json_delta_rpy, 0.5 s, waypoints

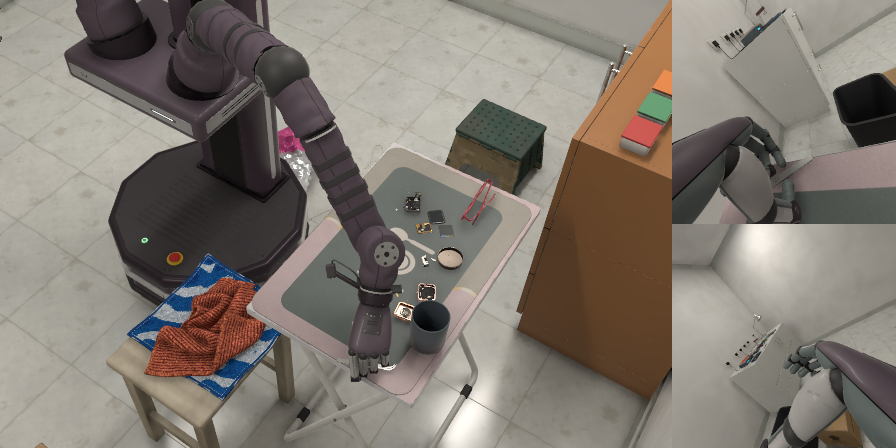R 480 -58 1094, 6 97 -25, 100 -6 0, 114, tips 15 -24 137, 21 109 141, 4 109 141, -13 110 136, -28 111 118. L 421 826 698, 5 2 -100, -91 -41 -5, 7, tips 16 -25 122, 16 -59 123, 7 -35 80, -9 -32 70, -22 -32 62. Camera 1062 1211 2000, -53 -37 -76, -57 82 0

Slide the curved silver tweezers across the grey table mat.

{"right": {"position": {"x": -0.2, "y": 0.0, "z": 0.1}, "rotation": {"roll": 0.1, "pitch": -0.1, "yaw": 0.0}}, "left": {"position": {"x": 0.7, "y": 0.5, "z": 0.4}, "rotation": {"roll": 0.0, "pitch": -0.1, "yaw": 0.0}, "grip": 0.00, "thumb": {"thumb_x": 0.7, "thumb_y": -5.9, "thumb_z": 0.0}, "index": {"index_x": 1.7, "index_y": 10.0, "index_z": 0.3}, "middle": {"middle_x": 0.0, "middle_y": -0.1, "middle_z": 0.2}, "ring": {"ring_x": 0.0, "ring_y": 0.0, "ring_z": -0.1}, "little": {"little_x": 0.0, "little_y": 0.0, "little_z": -0.6}}}
